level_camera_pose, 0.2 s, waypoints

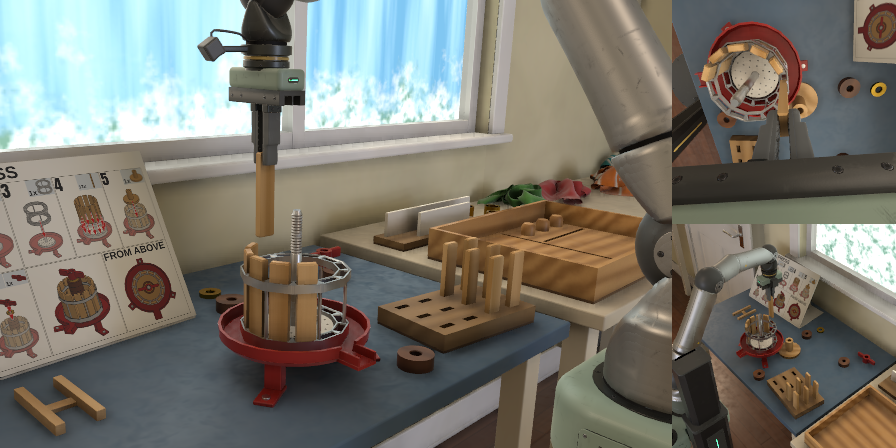R -94 138 969, 0 100 -1, -71 1 70, 9. Base. Camera 434, 1 23 97, 100 -3 0
R476535492500600499429501570009 B500500500

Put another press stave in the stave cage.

R477545492500600500430500571000
